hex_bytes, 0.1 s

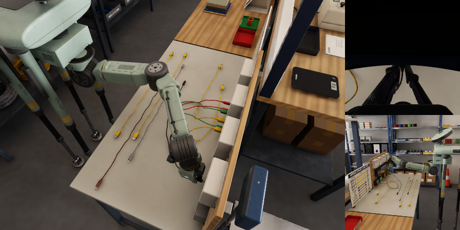R 87 793 308, 22 98 2, -37 10 -92, 12. Base. Camera 1664, 0 79 61, 100 0 0

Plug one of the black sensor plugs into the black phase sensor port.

823800807807809800FFF800800800
